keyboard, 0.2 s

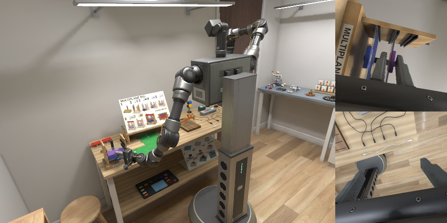R 561 307 1792, 0 100 0, 88 0 47, 110. L -415 743 1114, -91 0 42, 0 -100 0, 18. Base. Camera 840, -3 37 93, 100 8 0

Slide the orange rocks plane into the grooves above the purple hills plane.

L> d5 s10
